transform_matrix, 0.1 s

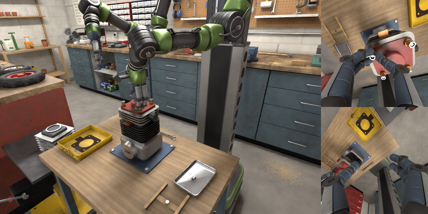R 535 -335 384, 0 0 -100, -59 -81 0, 70, tips 0 -45 145, 12 43 147, -12 43 146. L 585 -59 257, 3 0 -100, -41 -91 -1, 2, tips 0 9 145, 12 -9 146, -12 -11 145. Base. Camera 1027 395 549, -70 -56 -44, -61 79 -4
right matrix: 0.806 -0.592 0.002 0.535 -0.592 -0.806 0.001 -0.335 0.001 -0.002 -1.000 0.384; gripper: 0.070; thumb: 0.000 -0.045 0.145; index: 0.012 0.043 0.147; middle: -0.012 0.043 0.146
left matrix: 0.912 -0.408 0.033 0.585 -0.408 -0.913 -0.003 -0.059 0.031 -0.011 -0.999 0.257; gripper: 0.002; thumb: 0.000 0.009 0.145; index: 0.012 -0.009 0.146; middle: -0.012 -0.011 0.145
base: 0.000 0.000 0.000

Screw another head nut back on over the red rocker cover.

right matrix: 0.806 -0.592 0.002 0.535 -0.592 -0.806 0.001 -0.335 0.001 -0.002 -1.000 0.385
left matrix: 0.498 -0.867 0.023 0.585 -0.866 -0.499 -0.038 -0.057 0.044 -0.001 -0.999 0.258; gripper: 0.000; thumb: 0.000 -0.002 0.140; index: 0.012 -0.001 0.143; middle: -0.012 -0.006 0.144
